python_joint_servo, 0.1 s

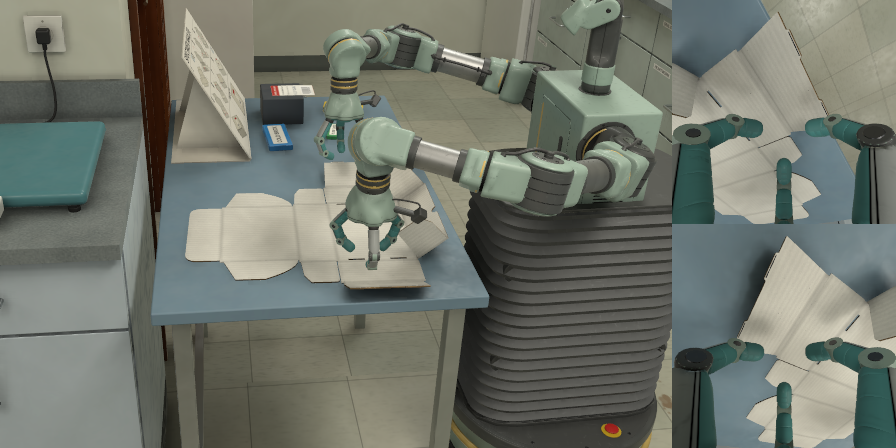R joints 103 24 -86 80 -117 119 110, 554 -100 76, 0 10 -99, 5 99 10, 51, tips 0 -33 136, 30 17 135, -30 17 135. L joints 109 43 -99 68 -113 119 72, 577 333 74, -1 -11 -99, 5 99 -11, 52, tips 0 34 136, 29 -17 135, -30 -17 135. Torso joints 150. Base. Camera 852 1620 867, -14 -86 -49, -99 15 3
right.servo_j([1.794, 0.416, -1.495, 1.388, -2.042, 2.069, 1.924])
right.gripper.move(0.051)
right.move_thumb(0.000, -0.033, 0.136)
right.move_index(0.030, 0.017, 0.135)
right.move_middle(-0.030, 0.017, 0.135)
left.servo_j([1.904, 0.752, -1.733, 1.188, -1.977, 2.078, 1.261])
left.gripper.move(0.052)
left.move_thumb(0.000, 0.034, 0.136)
left.move_index(0.029, -0.017, 0.135)
left.move_middle(-0.030, -0.017, 0.135)
torso.move(0.150)
base.move(0.000, 0.000, 0.000)

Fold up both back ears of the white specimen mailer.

right.servo_j([1.781, 0.274, -1.543, 1.080, -2.044, 2.035, 1.768])
right.gripper.move(0.052)
right.move_thumb(0.000, -0.033, 0.135)
right.move_index(0.029, 0.017, 0.135)
right.move_middle(-0.030, 0.018, 0.136)
left.servo_j([1.849, 0.572, -1.747, 0.888, -1.966, 2.054, 1.149])
